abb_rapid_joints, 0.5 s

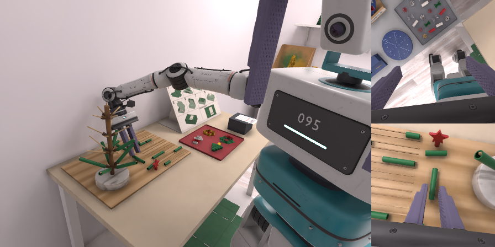R joints 86 63 -122 38 -46 93 28, 371 -553 44, -24 44 -86, 87 49 0, 22. L joints 158 22 -118 82 150 -104 52, 352 121 502, 0 0 -100, 0 -100 0, 128. Torso joints 375. Base. Camera 544 249 581, -41 -80 -43, -91 42 8
T_ROB_R: MoveAbsJ [85.6,63.4,-122.4,38.4,-46.2,93.4,27.7], vmax, fine, tool0;
T_ROB_R: g_MoveTo 22.1;
T_ROB_L: MoveAbsJ [158.4,21.8,-118.2,82.2,149.8,-104.3,51.7], vmax, fine, tool0;
T_ROB_L: g_MoveTo 128.0;
Set_torso [375.3];
Set_base [0.0,0.0,0.0];

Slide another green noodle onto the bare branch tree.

T_ROB_R: MoveAbsJ [82.8,62.3,-122.0,36.9,-45.2,91.8,26.6], vmax, fine, tool0;
Set_base [0.0,-0.1,0.0];
